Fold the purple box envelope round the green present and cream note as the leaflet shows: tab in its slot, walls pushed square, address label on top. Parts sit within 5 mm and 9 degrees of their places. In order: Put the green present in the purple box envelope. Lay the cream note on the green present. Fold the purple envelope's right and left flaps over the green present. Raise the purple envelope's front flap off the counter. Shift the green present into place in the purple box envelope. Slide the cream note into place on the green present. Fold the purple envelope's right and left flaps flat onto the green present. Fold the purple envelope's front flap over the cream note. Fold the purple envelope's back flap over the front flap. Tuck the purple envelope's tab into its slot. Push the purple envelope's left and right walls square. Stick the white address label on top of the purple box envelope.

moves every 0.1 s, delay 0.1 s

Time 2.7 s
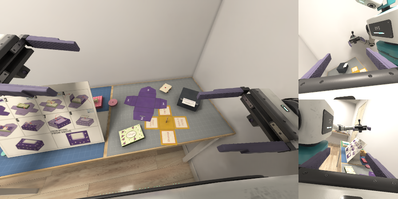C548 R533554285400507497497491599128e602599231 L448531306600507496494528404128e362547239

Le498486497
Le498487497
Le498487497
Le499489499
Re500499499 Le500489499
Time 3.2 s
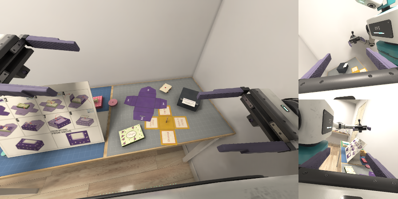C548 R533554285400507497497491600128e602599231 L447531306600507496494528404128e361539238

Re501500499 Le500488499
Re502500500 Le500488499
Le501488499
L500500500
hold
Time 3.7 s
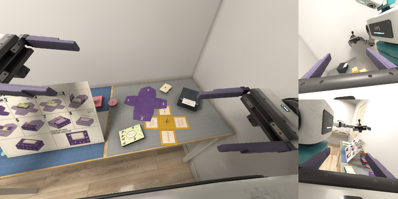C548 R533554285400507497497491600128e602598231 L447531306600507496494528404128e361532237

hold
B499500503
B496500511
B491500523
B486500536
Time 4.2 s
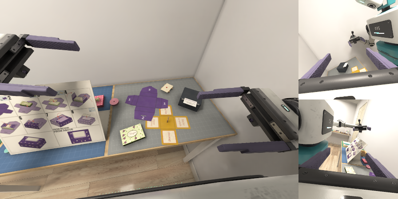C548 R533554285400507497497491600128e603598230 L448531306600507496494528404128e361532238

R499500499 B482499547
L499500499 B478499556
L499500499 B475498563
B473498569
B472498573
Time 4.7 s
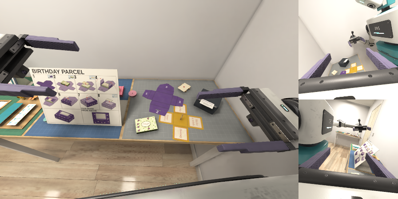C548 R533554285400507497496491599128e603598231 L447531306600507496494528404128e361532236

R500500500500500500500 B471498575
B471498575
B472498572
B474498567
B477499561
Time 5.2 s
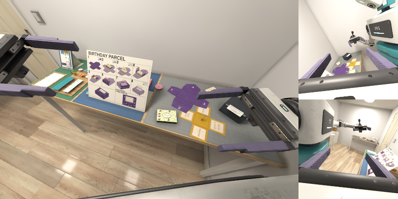C548 R533554285400507497496491599128e603598230 L447531306600507496494528404128e361532242

B480499554
B484499544
B488499532
R501500501 L502500501 B492500520
R501500501 B497500510
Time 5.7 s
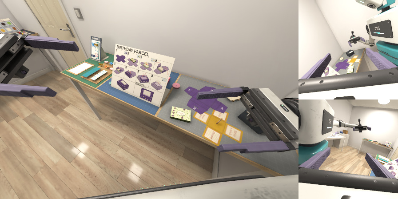C548 R533554286400507497496491599128e603598231 L447531306600507496494528404128e361532238

L501500501 B506500510
B519501522
L499501502 B532502539
B542502553
B549502562
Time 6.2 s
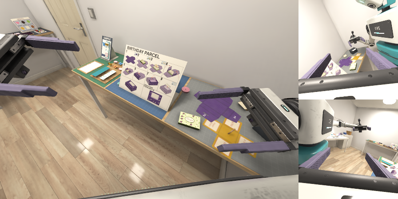C548 R533554286400507497497490599128e602598231 L448531306600507496494528404128e360532237

B551503565
B549503562
B543502555
B533502543
B520501527
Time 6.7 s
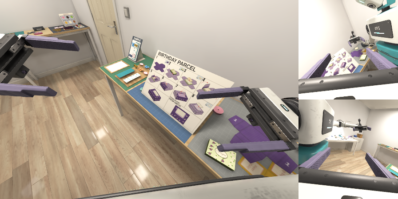C548 R533554285400507497496491599128e603598227 L447531306600507496494528404128e361532237

B507500509
L501499498 B501500495
B502500486
B505500479
R500501501 L500501502 B508500471
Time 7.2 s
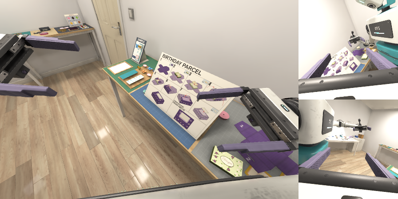C548 R533554286400507497496490599128e602598232 L447531306600507496494528404128e361532236

L501500501 B511500463
B513499455
B514499449
B515499443
B517499437
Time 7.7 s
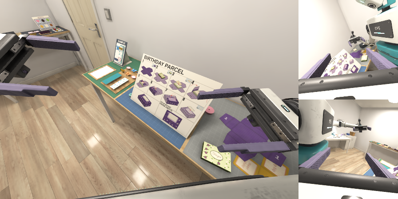C548 R533554285400507497496491599128e602598232 L448531307600507496494528404128e361532233

R501500500 L501500500 B518499432
B519499427
B520499424
B521499422
B521498421
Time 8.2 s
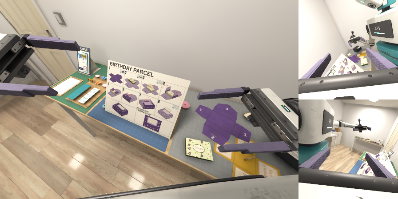C548 R533554285400507497497491599128e602598232 L448531307600507496494528404128e360532232

B521498419
B521498419
B521499421
R500500500500500500500 L500500500500500500500 B521499423
B520499425
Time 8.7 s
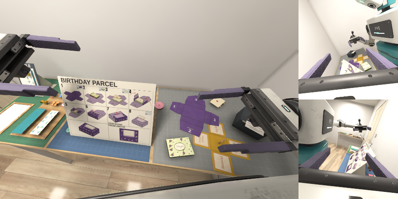C548 R533554285400507497497491599128e602598232 L448531307600507495494528404128e361532232

B519498429
B518499433
B516499438
B515499444
B513499451
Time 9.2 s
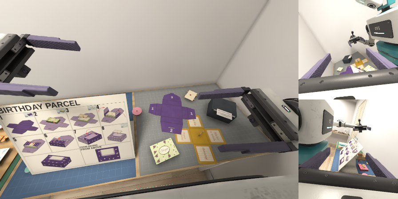C548 R533554285400507497497491600128e602598232 L448531307600507495493528404128e361532234

R499500500 B511500458
L499500499 B509500465
B507500472
B505500481
B503500489
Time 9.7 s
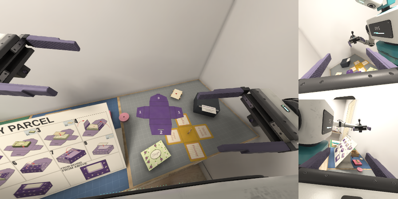C548 R533554285400507497497491600128e602598230 L448531306600507495494528404128e361532237

L499500499
hold
hold
hold
L500500501
hold
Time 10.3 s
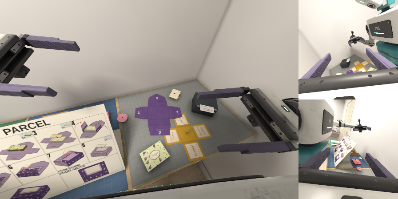C548 R533554285400507497497491599128e602598230 L448531306600507496494528404128e361532237

hold
R487519498500495490480
R475538496500490480500
R471544496501488477500
R472545496502488477500
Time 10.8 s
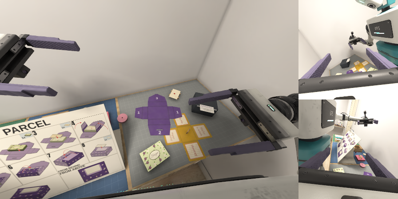C548 R527562285403521490488492599125e606595235 L448531306600507496494528404128e361532237

R474546496504489476500
R476546497505489476500
R478545498506489477500e488494547
R480546499507489478500e476501546
R483547499508489478500e472503541
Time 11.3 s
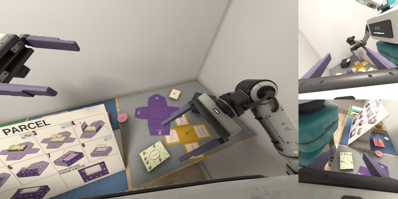C548 R513587282426561472462496593108e609588259 L448531306600507496494528404128e361532237

R488545499508490479500e475499535
R494527500505494487500e486497521
R498509501e496498507
hold
hold
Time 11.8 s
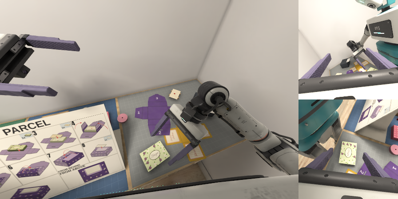C548 R508605282451582470449501586108e599587273 L448531306600507496494528404128e361532237

R492522497
R485543494
R486542494
R491531496
R495521497501500500500
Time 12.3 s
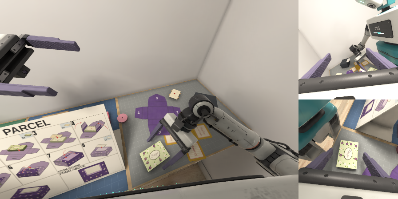C548 R503617281451582470449501586108e598592268 L448531306600507496494528404128e361532237

R497514498
R498507500
hold
hold
R500500499500500500464
hold
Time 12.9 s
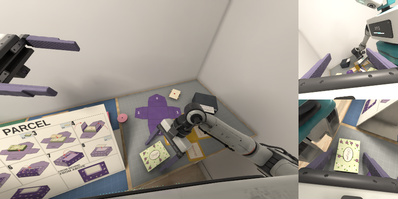C548 R501626280451582471449500586108e597594266 L448531306600507496494528404128e361532237

hold
hold
hold
hold
hold
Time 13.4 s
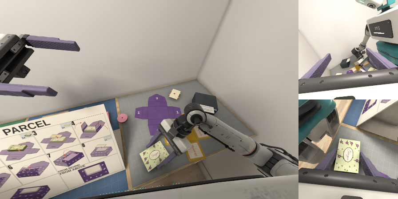C548 R501626279451582471449500586077e597594265 L448531306600507496494528404128e361532237

hold
R500500500500500500491
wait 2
R503482518500504500500
R506465536500508500500
R508466548500511500500e496489522
R509476554500513500500
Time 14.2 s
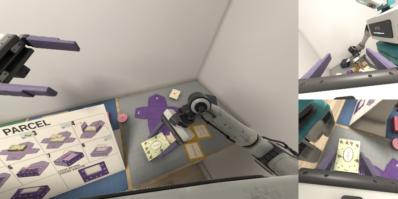C548 R503616290448582475456500590077e597591270 L448531306600507496494528404128e361532237

R509483558500515500500
R509487560500515500500
R510490560501515500500
R510494560501515500500
R510501559501515500500e490495512
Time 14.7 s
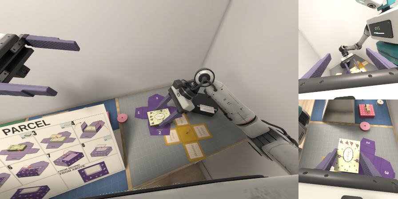C548 R508608322444582489482501598077e595585280 L448531306600507496494528404128e361532237

R510507554501514500500
R506506533501509500500
R502503511
R500501501
hold
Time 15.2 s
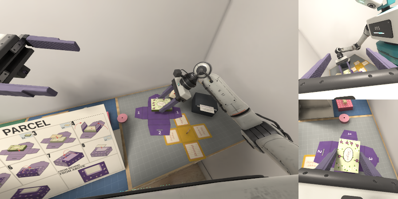C548 R512610340442582499498500600077e591583285 L448531306600507496494528404128e361532237

R499503500
R496518499
R493532498500501500500
R494531498
R496522499
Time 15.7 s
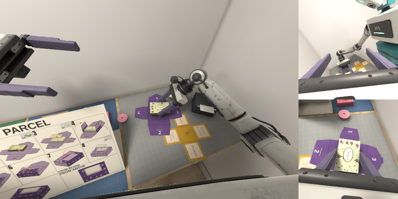C548 R510618340443582499499500600077e591586283 L448531306600507496494528404128e361532237

R499513499
R500508500
R500505500
R500502499500500500521
hold
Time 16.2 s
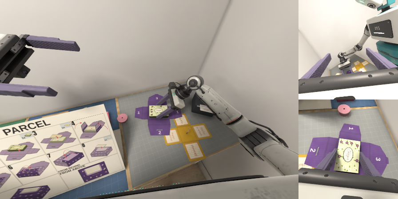C548 R509625340442582500499500600077e590588281 L448531306600507496494528404128e361532237

hold
hold
hold
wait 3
R500486501 L506509511499490508460
R500473501500502500500 L511519523498480515460
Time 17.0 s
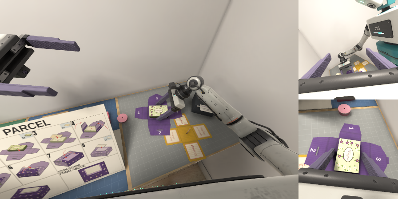C548 R509625340443582500499500600098e590588280 L448531306600507496494528404128e361532237

R503473504500512500500e504498500 L512521526496476518460
R505479510500524500490e506503493 L511521526494475518500
R508484514500529500500e507504491 L510521526493475517500
R511486517500530500500e505503493 L509521525492476516500
R513488518500530500500e502503495 L508521524491476515500
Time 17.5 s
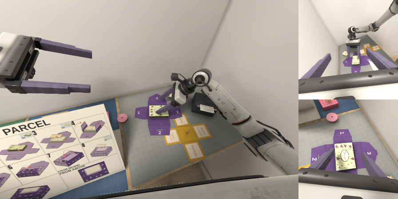C548 R511613344445582517529500596098e593587280 L454542320586539534527522406128e360529232

R515490519500530500500e498503497 L507521523489476514460
R515492518500530500500 L507521522488476513460
R516492519500530500500 L507521522487475512476
R517493519500530500500 L506521521486475511500
R517494518500530500500 L506521519485475509500e536460541
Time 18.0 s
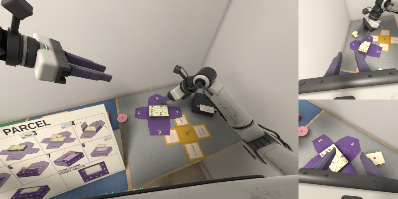C548 R520607354464582544577500564088e591589279 L459554332551567554561516422044e367514248

R517495517500530500500e488498511 L506521518483475507500
R518495518500530500500e496488516 L507520517483475506500
R518496518500529500500e500480520 L508522515483476505500
R519497517500529500500e499477521 L509522514483476503500
R519498516500530500500e496476522 L509522513482476501500
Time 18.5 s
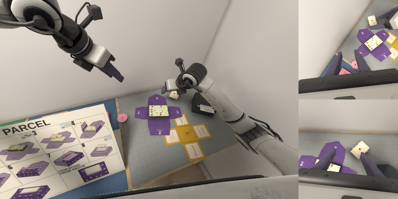C548 R529604364493582557599500512088e587585286 L462565342516588544589507454044e390497270

R519500515500530500500e493475522 L509523511482476499500
R518503514500530500500e491476521 L508524509483477498500
R515505511500528501500e489478519 L507523507485479497500
R508504506500517501500e492487511 L504515503491487498500
R503501502 L501504501497495499500
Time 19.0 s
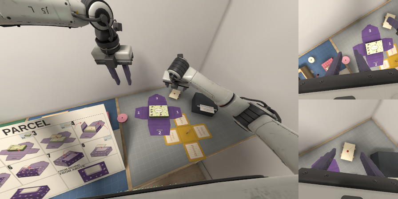C548 R539605372525582552590500457088e583572298 L467578348504599516600497497044e410501286

L500499500
R500500499500500500500
hold
hold
hold
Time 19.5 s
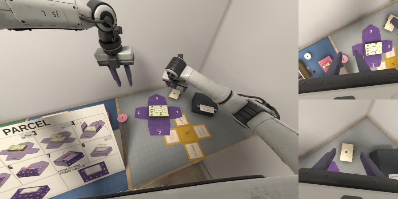C548 R540606372527582550588500452088e582571298 L467580348504599514600496502044e411502287

R503520509e505496500
R507539517e508492501
R508539515e507492501
R505529510e504495501
R503519506e502499500
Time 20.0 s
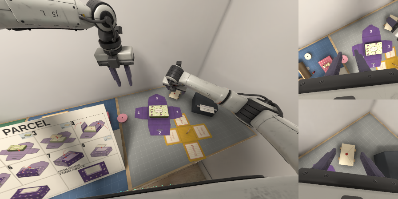C548 R542618377528582550588500452088e584568299 L467579348504599514600496501044e411502286

R502513503
R501507501
hold
hold
R500500500500500500467
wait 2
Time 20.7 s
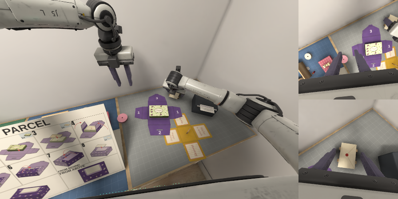C548 R543624379527582550588500452088e584568299 L467579348504599514600496501044e411502287

hold
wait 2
R500500500500500500496
hold
hold
R495486496500491500500
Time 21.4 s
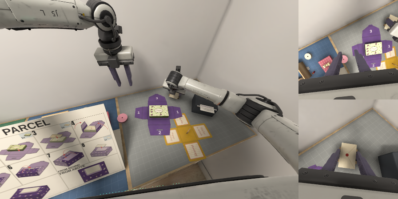C548 R543624379527582550588500452057e584568299 L467579348504599514600496501044e411502287

R490472491500482500500
R487473488500475500500
R485482486500471500500
R484486485500470500500
R483488484499469501500
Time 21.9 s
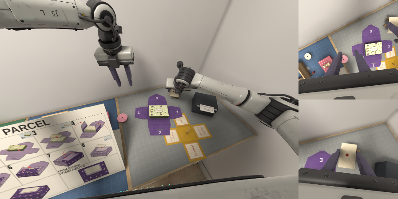C548 R537613373505582558600500492057e596564295 L467579348504599514600496501044e411502287

R483488483499469501500
R483489482500469500500
R483491481500469500500
R483492480499468500500
R483492479499468500500
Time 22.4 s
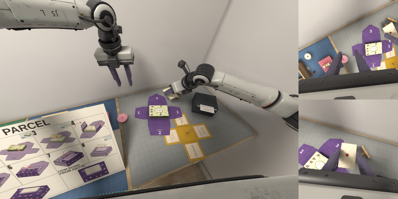C548 R528607363472582550587500549057e608558288 L467579348504599514600496501044e411502287

R483493479500469500500
R483494478500469500500
R484495477500469500500
R485497477500468500500
R485499476500468500500
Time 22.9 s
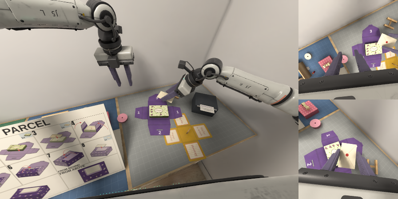C548 R518604351449582525544500590057e611556286 L467579348504599514600496501044e411502287

R486503477500469500500
R488506479500471500500
R493505487499481500500e491500508
hold
hold
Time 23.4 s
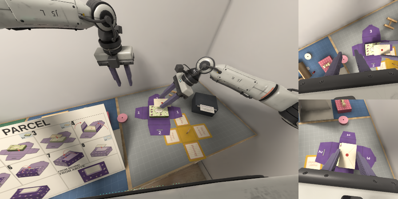C548 R512605341442582499499501600057e606557290 L467579348504599514600496501044e411502287

R500500500
R499503500
R493518498
R488532497
R490531497
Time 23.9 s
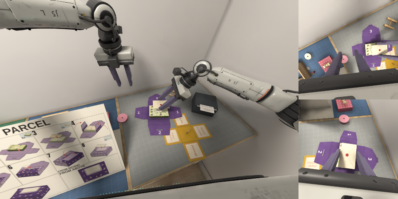C548 R510611341443582499499501600057e605558291 L467579348504599514600496501044e411502287

R494522498
R498514499501500500500
R500510500
R500505500
R499501500500500500512
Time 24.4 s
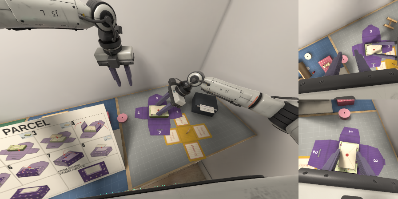C548 R508620340443582499499500600057e603563290 L467579348504599514600496501044e411502287

hold
hold
hold
hold
hold
R504488501 L503508500
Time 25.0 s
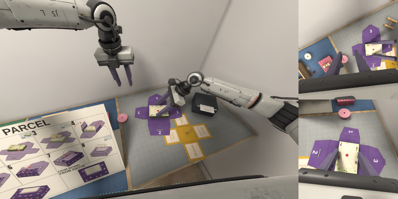C548 R508620340443582499499500600069e603563290 L467579348504599514600496501044e411502287

R508478502500503500475 L506516500
R511478504499513500500 L507519500
R513485505499523499500 L507518500
R516489506499528498500 L507518500
R519491506499529499500 L506518500
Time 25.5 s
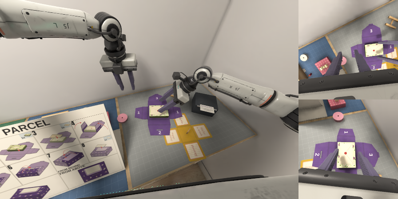C548 R512613341444582507513501599069e608559287 L470586348504599514600496501044e413505289

R520493507498529499500 L506518500
R521495507498529499500 L507518499
R522496507498529499500 L507519500
R522498506498529499500 L506518501
R522500505498529500500 L506518500
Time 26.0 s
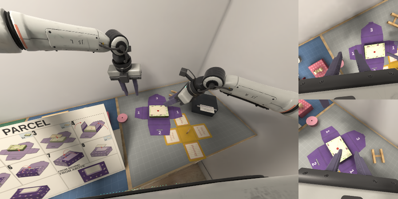C548 R524608345459584535567502574044e615555281 L474597348504599514600496501044e416510292

R523501505498529500500 L506518500
R523502505498530500500 L505519500
R523503504498530500500 L505518501
R521506504498529500500e494503506 L505518500
R519508503498527500500 L505517500
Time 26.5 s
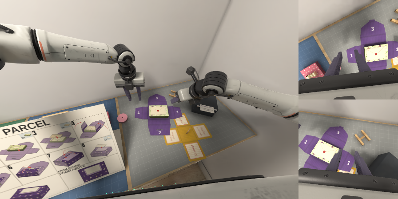C548 R537609348483586549596504527044e615557281 L477607348504599514600496501044e419515294

R512505502499517500500 L503511500
hold
hold
hold
R499518499 L501517501
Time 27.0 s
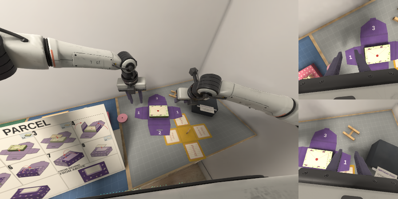C548 R542611349496587550600504501044e613558283 L478612348504599514600496501044e421518295

R499535500 L501534501
R499535500 L501535500
R499525500 L501526500
R499517499 L500517500
R500511500 L500510500
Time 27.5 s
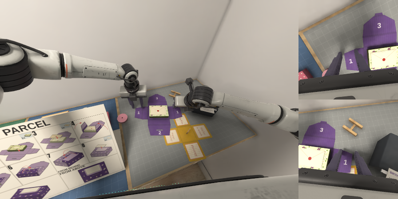C548 R541625348496587550600504501044e612564281 L479626348504599514600496501044e423525297

R500505500 L500505500
hold
hold
R498503500 L502503500
R496502500 L505501500
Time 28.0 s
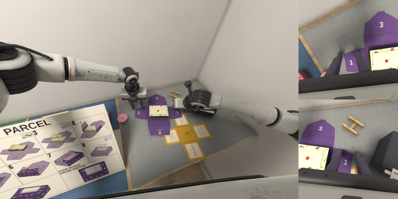C548 R541627349496586550600504501044e611565281 L479628349504599514600496501044e424527298

R494502500 L506501500
R493502500 L506501500
L505501500
hold
hold
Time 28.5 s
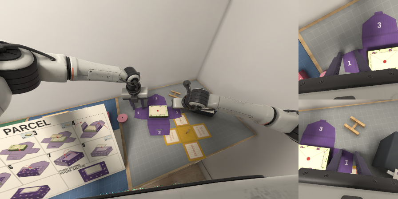C548 R540626349496586550600504501044e610565282 L480628348503599514600497501045e425527298

R498501500 L503500500
R498499500 L502498500
R499498499 L502497500
R499496499 L501496500
R502497500 L499497500
R504499500 L496499500
